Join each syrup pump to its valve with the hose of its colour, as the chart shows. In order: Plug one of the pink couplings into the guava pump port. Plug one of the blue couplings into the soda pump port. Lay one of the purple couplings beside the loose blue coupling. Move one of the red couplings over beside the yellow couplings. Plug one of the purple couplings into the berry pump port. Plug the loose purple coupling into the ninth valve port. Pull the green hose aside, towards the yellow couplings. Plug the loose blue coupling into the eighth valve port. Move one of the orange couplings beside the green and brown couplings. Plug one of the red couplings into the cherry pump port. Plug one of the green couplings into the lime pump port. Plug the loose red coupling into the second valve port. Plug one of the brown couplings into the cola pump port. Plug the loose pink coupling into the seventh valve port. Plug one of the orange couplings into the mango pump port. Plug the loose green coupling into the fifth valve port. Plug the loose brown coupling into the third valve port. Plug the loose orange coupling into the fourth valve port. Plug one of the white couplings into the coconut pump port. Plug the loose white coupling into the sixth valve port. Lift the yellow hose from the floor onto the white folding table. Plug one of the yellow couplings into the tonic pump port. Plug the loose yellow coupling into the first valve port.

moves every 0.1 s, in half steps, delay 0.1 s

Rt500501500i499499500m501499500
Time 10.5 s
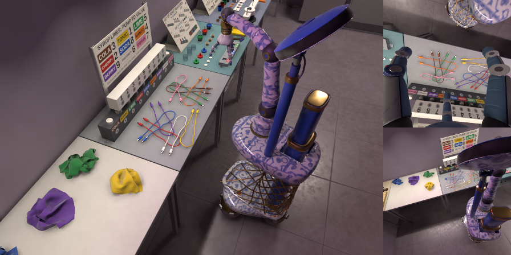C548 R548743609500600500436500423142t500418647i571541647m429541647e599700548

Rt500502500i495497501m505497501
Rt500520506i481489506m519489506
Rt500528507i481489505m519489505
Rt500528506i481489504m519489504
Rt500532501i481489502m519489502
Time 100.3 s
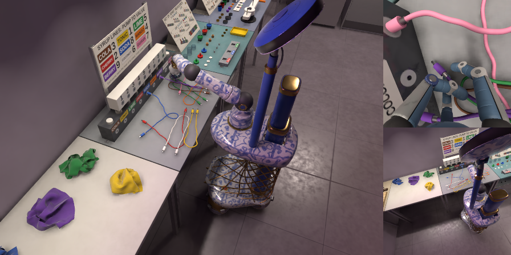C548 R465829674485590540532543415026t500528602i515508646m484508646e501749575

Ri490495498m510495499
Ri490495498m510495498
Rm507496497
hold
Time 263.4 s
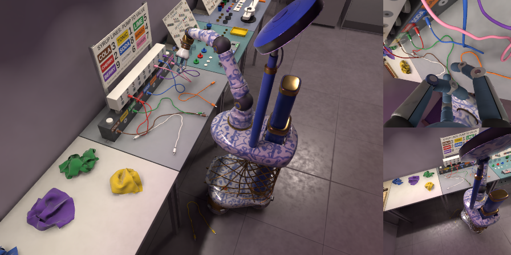C548 R480787629469585457584546530026t500529602i515508646m485508647e542715590

R572544461505412510500
R574544459503410511500
R575544461502410513500
R575544461499410513500
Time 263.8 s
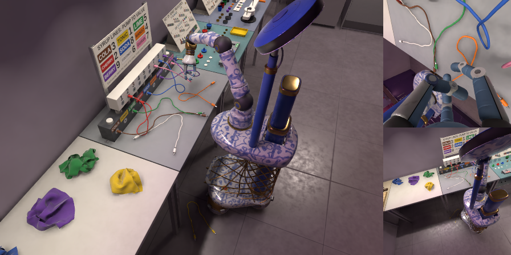C548 R494796621490585449551549571026t500528602i515508646m485508647e543715590

R576544462498408511500
R575544463496410510500
R575544463493410510500
R571544465492414509500
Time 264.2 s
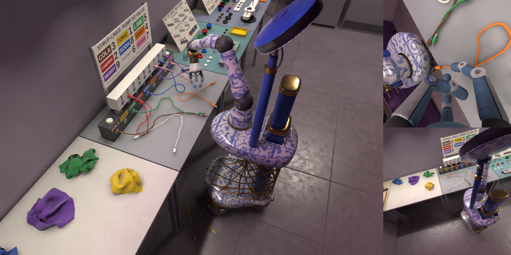C548 R510805613515585450494552585026t500529602i515508646m485508647e545713588

R563544471490424507500
R551544474492438506500
R540546480494454503500
R529544483496468502500
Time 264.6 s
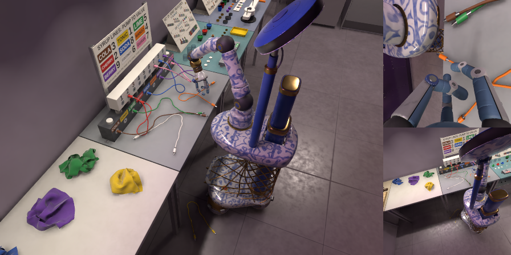C548 R524814607535584458448554566026t500528602i515508646m485508647e546712586

R518538489499484501500
R510530493500494500500
R504522496
R501514499
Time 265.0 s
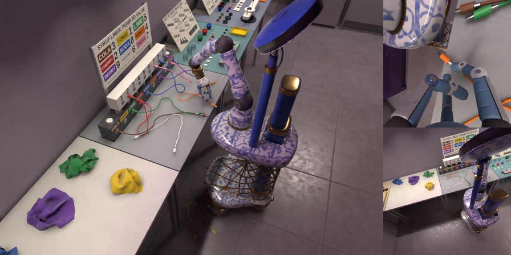C548 R529823604540584462439555557026t500529602i515508646m485508647e545713587

R501506499
R501502499
hold
hold
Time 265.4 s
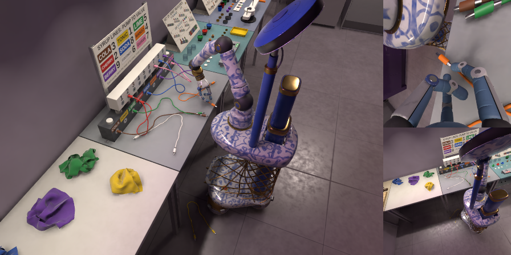C548 R529825604540584463439555557026t500528602i515508646m485508647e544713588

R503504497
R505508494
R510516490501502501500
R511520488
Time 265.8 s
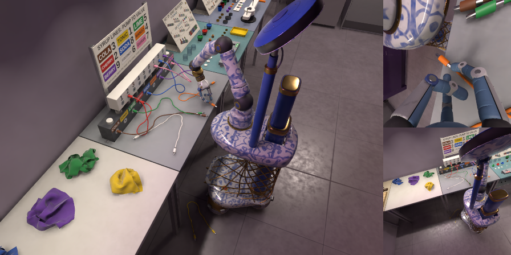C548 R530826603540584463439555557026t500529602i515508646m485508647e544713588

R510522490
R505520494e499506513
R503516497
R503510500
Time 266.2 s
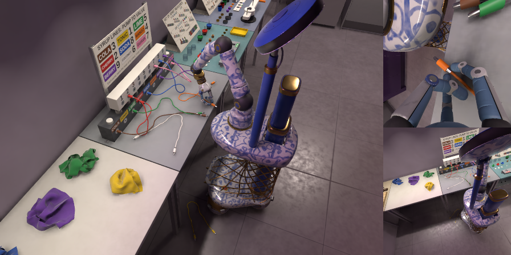C548 R531830601539584463439554558026t500529602i515508646m485508647e543714589

Rm500501500
Ri500503501m499503501
R501502499i501504502m498505501
Ri501506503m497507502
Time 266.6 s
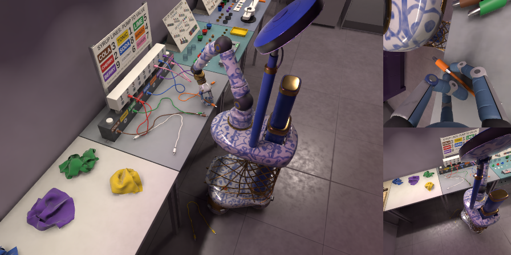C548 R531831601539584463439554558025t500528602i514507646m486507646e543714590

Ri491499500m509498499
Ri486495495m514495495
hold
Ri491499497m509498497
Ri490501497m508500497
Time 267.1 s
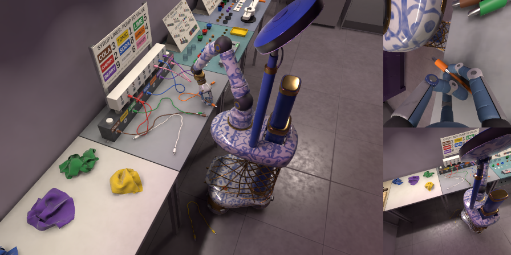C548 R531831601539584463439554558018t500529602i510504646m490505646e543714590

hold
Rt500500499
hold
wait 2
R500490500
